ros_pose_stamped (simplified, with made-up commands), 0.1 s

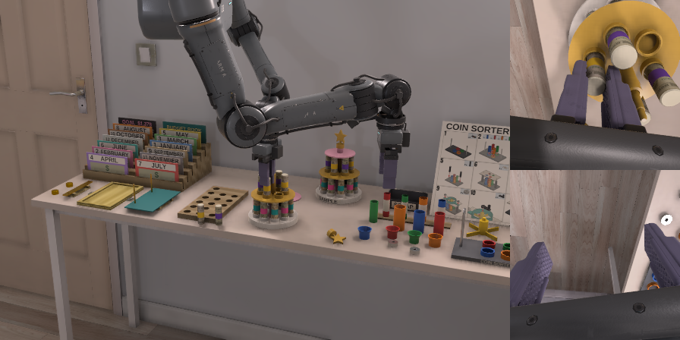R 483 -87 287, 0 0 -100, 0 100 0, 94. L 167 259 143, 0 0 -100, 46 89 0, 19. Base. Camera 309 -1626 824, -9 94 -32, 100 9 -1
right_pose: {position: {x: 0.4831, y: -0.0869, z: 0.2866}, orientation: {x: 0.000, y: -1.000, z: 0.000, w: 0.000}}
right_gripper: {position: 0.0940}
left_pose: {position: {x: 0.1669, y: 0.2588, z: 0.1434}, orientation: {x: -0.234, y: -0.972, z: 0.000, w: 0.002}}
left_gripper: {position: 0.0192}
base: {forward: 0.0000, left: 0.0000, turn_left: 0.000}

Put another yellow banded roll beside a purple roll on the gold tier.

right_pose: {position: {x: 0.4831, y: -0.0870, z: 0.2867}, orientation: {x: 0.000, y: -1.000, z: 0.000, w: 0.000}}
left_pose: {position: {x: 0.1671, y: 0.2584, z: 0.1438}, orientation: {x: -0.234, y: -0.972, z: 0.000, w: 0.001}}
left_gripper: {position: 0.0292}
